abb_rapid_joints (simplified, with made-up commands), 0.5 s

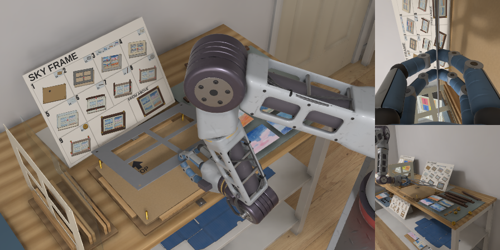R joints -22 67 136 -139 92 15, 689 27 943, 91 -34 -26, -24 9 -97, 0, tips 18 -5 145, 18 6 146, -18 6 146, -18 -5 146. Torso joints 560. Base. Camera 273 751 1919, 35 -60 -72, -86 -50 0
MoveAbsJ [-21.8,66.9,135.6,-139.5,92.2,14.8], v10, fine, tool0;
g_MoveTo 0.0;
Set_thumb [18.4,-5.3,145.0];
Set_index [18.4,5.7,145.8];
Set_middle [-18.4,5.5,145.7];
Set_ring [-18.4,-5.5,145.6];
Set_torso [559.9];
Set_base [0.0,0.0,0.0];

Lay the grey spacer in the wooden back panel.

MoveAbsJ [-26.2,80.4,128.6,-131.0,105.1,21.2], v150, fine, tool0;
Set_thumb [18.4,22.5,125.2];
Set_index [18.4,-35.8,112.5];
Set_middle [-18.4,-35.8,112.5];
Set_ring [-18.4,35.1,113.8];
Set_base [0.0,0.1,0.0];
